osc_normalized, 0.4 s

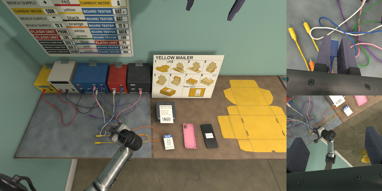R 613 25 643, 0 0 -100, 0 -100 0, 94. L 308 264 99, 9 84 -53, 99 -11 -1, 15. Base. Camera 219 28 823, 43 21 -88, 43 -90 0

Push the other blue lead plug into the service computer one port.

[0.000, 0.000, 0.000, 0.000, 0.000, 0.000, -1.00, 0.302, -0.529, 0.036, -0.009, -0.007, -0.250, 1.00, 0.000, 0.000, 0.000]
